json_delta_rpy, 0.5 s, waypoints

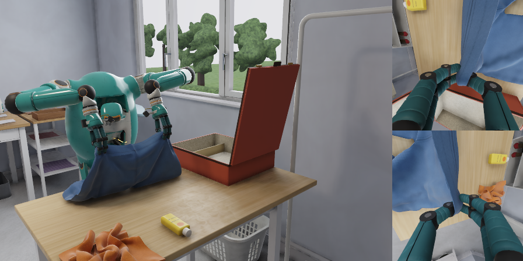R 544 -230 233, 37 3 -93, 93 8 37, 0, tips 0 -3 145, 12 10 146, -12 10 147. L 526 82 234, 38 4 -92, -92 -8 -38, 0, tips 0 11 145, 12 -2 145, -12 -2 146. Base. Camera 1763 -653 624, -78 57 -25, 59 80 -1

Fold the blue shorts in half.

{"right": {"position": {"x": -17.5, "y": 40.3, "z": -1.0}, "rotation": {"roll": -0.1, "pitch": 0.0, "yaw": 5.0}, "thumb": {"thumb_x": 0.0, "thumb_y": 26.6, "thumb_z": -17.7}, "index": {"index_x": 0.0, "index_y": -20.5, "index_z": -10.2}, "middle": {"middle_x": 0.0, "middle_y": -23.9, "middle_z": -12.3}}, "left": {"position": {"x": -43.6, "y": 37.3, "z": -1.5}, "rotation": {"roll": 0.0, "pitch": 0.1, "yaw": 4.9}, "thumb": {"thumb_x": 0.0, "thumb_y": -25.9, "thumb_z": -15.3}, "index": {"index_x": 0.0, "index_y": 19.5, "index_z": -11.1}, "middle": {"middle_x": 0.0, "middle_y": 20.3, "middle_z": -11.6}}, "base": {"forward": 33.5, "left": 3.7, "turn_left": -4.7}}
